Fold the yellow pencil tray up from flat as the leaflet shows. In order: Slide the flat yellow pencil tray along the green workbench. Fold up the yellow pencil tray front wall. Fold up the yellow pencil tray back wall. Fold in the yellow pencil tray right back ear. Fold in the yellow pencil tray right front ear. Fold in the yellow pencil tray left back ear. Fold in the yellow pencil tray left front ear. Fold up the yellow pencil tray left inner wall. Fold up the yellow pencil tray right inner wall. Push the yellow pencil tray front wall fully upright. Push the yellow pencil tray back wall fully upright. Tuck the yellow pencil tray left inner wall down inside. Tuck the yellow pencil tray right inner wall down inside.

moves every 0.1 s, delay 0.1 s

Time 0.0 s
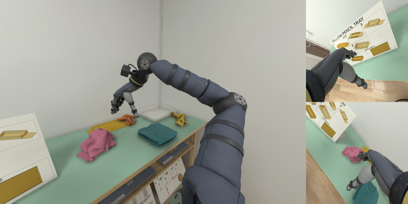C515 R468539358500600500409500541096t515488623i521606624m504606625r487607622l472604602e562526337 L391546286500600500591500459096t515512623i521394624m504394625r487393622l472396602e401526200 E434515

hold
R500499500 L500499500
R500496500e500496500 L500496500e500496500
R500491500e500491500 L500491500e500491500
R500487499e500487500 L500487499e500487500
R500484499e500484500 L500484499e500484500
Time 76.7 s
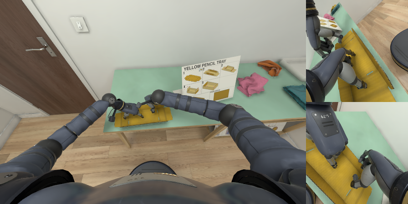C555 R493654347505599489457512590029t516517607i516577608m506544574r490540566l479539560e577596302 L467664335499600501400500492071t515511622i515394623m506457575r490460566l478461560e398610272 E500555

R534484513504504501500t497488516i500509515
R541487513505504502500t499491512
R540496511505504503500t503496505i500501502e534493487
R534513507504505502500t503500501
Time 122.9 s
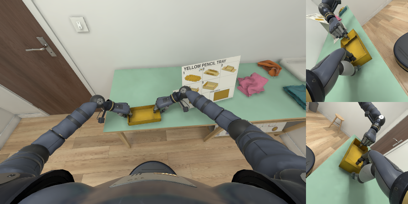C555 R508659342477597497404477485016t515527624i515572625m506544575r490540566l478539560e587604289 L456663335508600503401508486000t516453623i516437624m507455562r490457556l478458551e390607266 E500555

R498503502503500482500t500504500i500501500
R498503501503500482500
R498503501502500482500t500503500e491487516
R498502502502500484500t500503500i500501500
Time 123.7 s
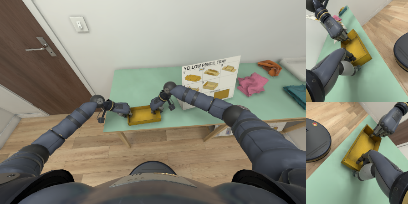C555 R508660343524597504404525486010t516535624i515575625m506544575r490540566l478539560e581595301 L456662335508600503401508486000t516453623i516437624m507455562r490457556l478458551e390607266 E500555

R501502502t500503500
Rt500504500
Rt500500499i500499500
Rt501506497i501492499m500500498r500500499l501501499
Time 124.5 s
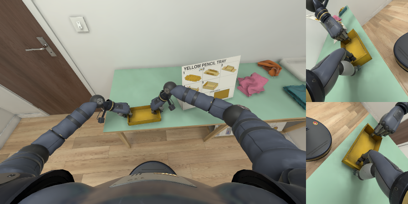C555 R509660343525597504404525486003t515540623i516571625m506544572r490541564l479540558e581595300 L456662335508600503401508486000t516453623i516437624m507455562r490457556l478458551e390607266 E500555

R500501501t501510497i501491499r500500498
R501501502500500502500t502511496i501490498
R501501502500500502500t502513496i501488498m500500499r500500499l501500499
R501502502499500502500t501514495i501487497
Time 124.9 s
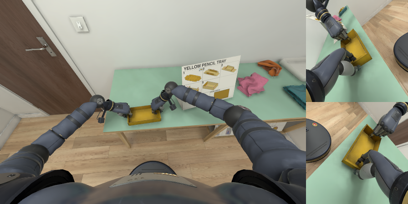C555 R509660343522598504404522486001t515541623i516571625m506544570r490541562l478540556e582596300 L456662335508600503401508486000t516453623i516437624m507455562r490457556l478458551e390607266 E500555

R500502502499500502500t502514495i502485497m500500499r500501499l500501499
R500501502500500502500t502516494i502484496m500500499r500501499
R500501501500500502500t502517493i502483495m500500499
Rt502518493i502483495m500500499r500500499l500500499
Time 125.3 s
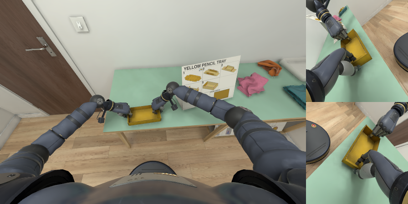C555 R510660343519598503403519486000t515542623i516569625m506544569r490541561l478540555e583596299 L456662335508600503401508486000t516453623i516437624m507455562r490457556l478458551e390607266 E500555

R499501501499500501500t502519492i502482495m500500499
Rt503520491r500500499
Rt503522490i502486495m500500499
Rt503523490i502486495r500501499l501500499
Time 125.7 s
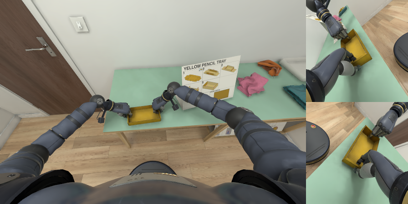C555 R510660343517599503403517486000t515545623i516561624m506544567r490541560l478540554e584596298 L456662335508600503401508486000t516453623i516437624m507455562r490457556l478458551e390607266 E500555

R498502501500500502500t503522490i502485494m500501499
R498503501499500507500t503523489i502484494m500501498r500501498l500501499
R499504501497500512500t503522489i502485494m500501498r500501498l500501498
R500506501497500516500t502520491i501488496m500500498r500501498
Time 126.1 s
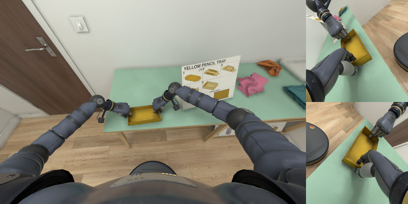C555 R510660343512599502402513486000t516546623i517561623m506545566r490542559l479541553e585597297 L456662335508600503401508486000t516453623i516437624m507455562r490457556l478458551e390607266 E500555

R500507501497500515500t503518492i501489496m500500498r500500498
R500509501498500508500t502516493i501490497
R499511501i501491497
R498512501t502514494l500501499
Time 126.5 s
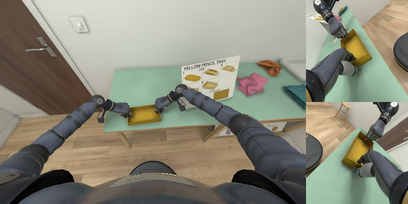C555 R510661343493600499401493486000t515546623i516562624m506545563r490543557l478541552e587601293 L455662335508600503401508486000t516453623i516437624m507455562r490457556l478458551e390607266 E500555

R498513501r499501499
R498513500i501492498
R498513500t501514494i501491497
hold
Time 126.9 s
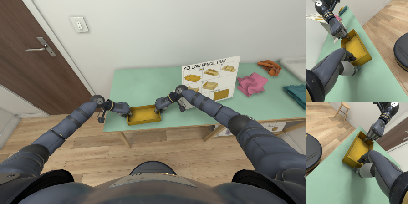C555 R510662344493600500401493486000t516546623i516562623m506545562r490543556l478542551e587601293 L455663336508600503401508486000t516453623i516437624m507455562r490457556l478458551e390607267 E500555

hold
R499507501t501512495i501493498 L500506499t501490496i501507498
R499501501t500505498i500497499 L501500499t500496498i500503499
R498500501t500499500i500501500 L501500500t500501500i500499500
R498500500500500500500t500498500i500502500 L501500500t500502500i500498500m500500499
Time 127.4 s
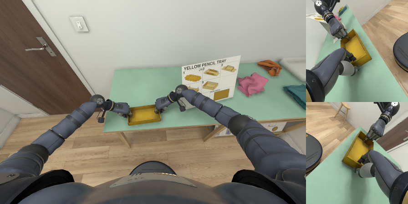C555 R510662343493600499401493486000t516545623i516562623m506545563r489543556l478542551e587601292 L456662334507600502401507486000t515454623i516437624m507455563r490457556l478458551e390606266 E500555

Rt500498500i500503500m500500499 Lt500503500i500497500
R500501499t500497500i500504501 Lt500503500i500496500
Rt500484500i499509501m500499504r500498504l500498503 Lt501516501i500492501m500501505r500501504l500501503
Rt500481500i499508501m500498507r500499503l500499503 Lt500519501m500500507r500501503
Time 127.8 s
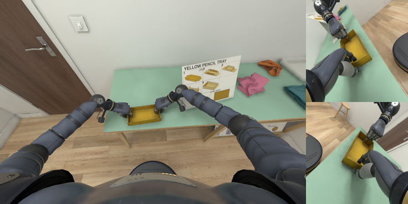C555 R510662342493600499401493486000t515541624i516565624m506545562r489543556l478542551e587601292 L456662334507600501401507486000t515458623i516433624m507455562r490457556l478458551e390606266 E500555

Rt500486500i500504501m500499509r500498507l500499503 Lt500514501i499497501m500500507r500502506l501502506
R500499500t500492501i500502501m500500507r500500504l501498504 L500499500t499509501i499498501m500500503r500501504l501501503
R500493500t500488501i500509501m500501506r500500504 L500493500t500512500i500491500m499500503r500500504l500500503
R500485500t500495500i500504500m500501505r500500502l501499503 L501484500t500506500i500498500m499501506r500500503l500500502
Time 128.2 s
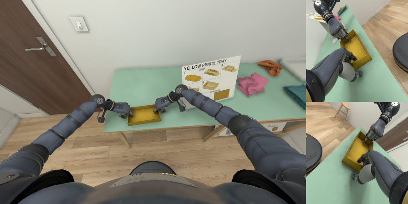C555 R510661343493600499401493486019t515523624i515573625m506543571r490541562l478540555e587601292 L456662334507600501401507486019t515476624i515427625m507456569r490459562l478460556e390606266 E500555

R500473500t500489500i500510500m500501502r500500502 L500472500t500511500i500492500m500501505
R500463500t500497500i500502500l500500502e510485507 L499463500t500504500i500497500r500500502
R503459501t500490500i500509500m500500499r500499501e511482507 L497460499t500511500i500489500r500500502l501500501
R506461501t500485500i500515500e511484505 L494461499t500516500i500484500
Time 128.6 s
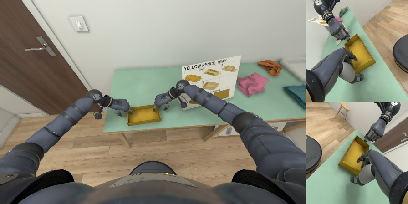C555 R510650343493600499401493486035t515513625i515582625m506544575r490541565l478539558e591597293 L456650334507600501401507486034t515487624i515419625m506457575r490459565l478460558e387603267 E500555

R514465502t500478499i500521499r500499501l501500501e514485502 L486465498t500522499i500478498
R523469503t500482498i500516498 L477469497t500518498i500485498l500501501
R529473504 L472473496
R529477504 L472477495i500498500
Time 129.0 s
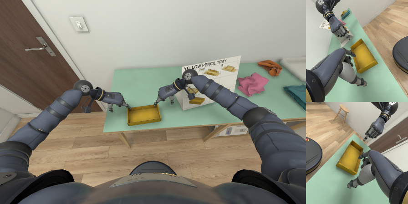C555 R516634343493600499401493486067t515491624i515603624m506544574r490540566l479539559e597590294 L450634333507600501401507486067t515509624i515397624m506457575r490459566l479461559e381596266 E500555

R518487503 L482487496
R506496501 L494496499
hold
hold
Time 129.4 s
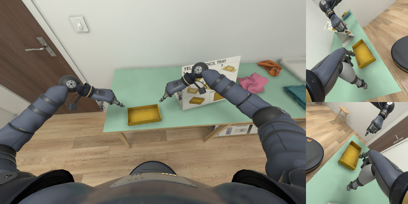C555 R524628345493600499401493486072t515488623i515606624m506544574r490540566l479539560e602587293 L442628332507600501401507486072t515512623i515394624m506457575r490459566l479461560e376591264 E500555

R499500500
hold
R500500499
R500499498 L500500499
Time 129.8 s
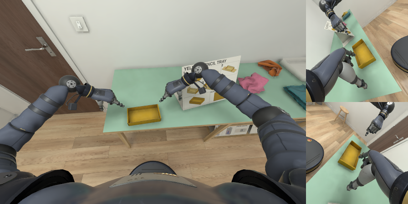C555 R524628345493600499401493486072t515488623i515606624m506544574r490540566l479539560e602587293 L442628332507600501401507486072t515512623i515395624m506457575r490459566l479461560e376591264 E500555

hold
R500500499
hold
hold
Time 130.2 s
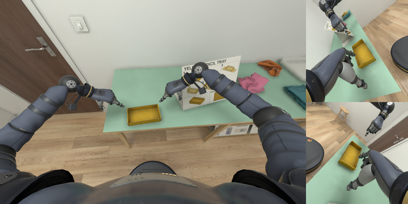C555 R524628344493600499401493486072t515488623i515606624m506544574r490540566l479539560e602587292 L442628332507600501401507486072t515512623i515395624m506457575r490459566l479461560e376591263 E500555

hold
hold
hold
hold
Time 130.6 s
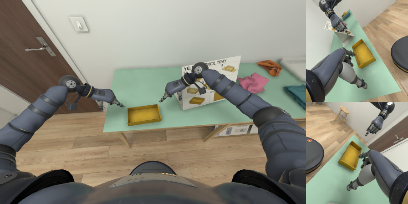C555 R524628344493600499401493486072t515488623i515606624m506544574r490540566l479539560e602587292 L442628332507600501401507486072t515512623i515395624m506457575r490459566l479461560e376591263 E500555

hold
hold
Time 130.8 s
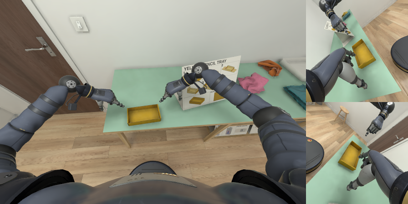C555 R524628344493600499401493486072t515488623i515606624m506544574r490540566l479539560e602587292 L442628332507600501401507486072t515512623i515395624m506457575r490459566l479461560e376591263 E500555

hold
L500500500
done
